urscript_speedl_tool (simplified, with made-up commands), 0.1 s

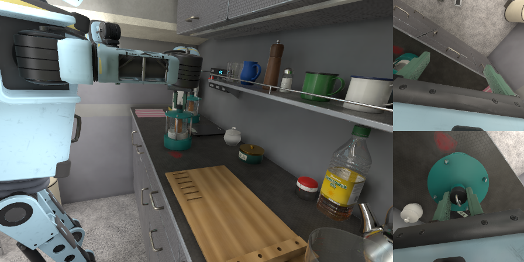R -62 204 941, 0 100 0, -98 0 21, 31. L -384 115 979, 0 100 0, -66 0 75, 110. Base. Camera 402, 3 32 95, 100 -8 0

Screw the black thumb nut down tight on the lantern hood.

right: speedl(in_tool([0.000, 0.000, 0.000, 0.00, 0.00, 1.30]), a=5)
right: rq_move(255)
left: speedl(in_tool([0.000, 0.000, 0.000, 0.00, 0.00, 0.00]), a=5)
left: rq_move(0)
set_base([0.000, 0.000, 0.00])
